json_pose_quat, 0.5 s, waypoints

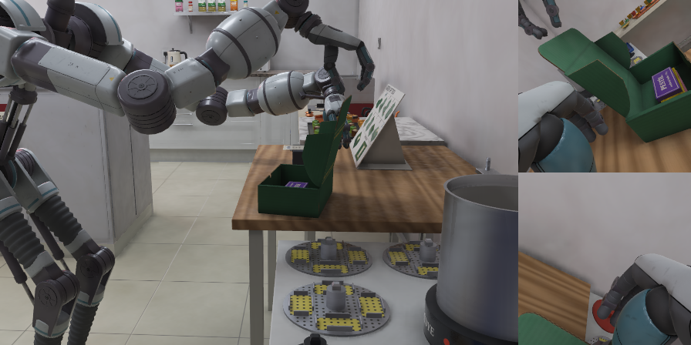R 955 43 380, 20 0 -98, 98 1 20, 32, tips 21 32 153, 30 84 155, 6 84 155. L 897 271 176, 19 -23 -96, -30 91 -28, 74, tips 21 -11 153, 30 -105 154, 6 -106 155. Base. Camera 1109 -1326 492, -27 93 -25, 96 28 -1
{"right": {"position": [0.955, 0.043, 0.380], "rotation": [0.071, 0.701, 0.706, 0.070], "gripper": 0.032, "thumb": [0.021, 0.032, 0.153], "index": [0.030, 0.084, 0.155], "middle": [0.006, 0.084, 0.155]}, "left": {"position": [0.897, 0.271, 0.176], "rotation": [0.075, -0.166, 0.975, -0.130], "gripper": 0.074, "thumb": [0.021, -0.011, 0.153], "index": [0.030, -0.105, 0.154], "middle": [0.006, -0.106, 0.155]}, "base": [0.000, 0.000, 0.000]}

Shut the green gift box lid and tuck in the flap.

{"right": {"position": [0.946, 0.039, 0.348], "rotation": [0.072, 0.704, 0.703, 0.074], "gripper": 0.016, "thumb": [0.021, 0.041, 0.154], "index": [0.030, 0.076, 0.155], "middle": [0.006, 0.077, 0.155]}, "left": {"rotation": [0.075, -0.167, 0.975, -0.129], "gripper": 0.075}}
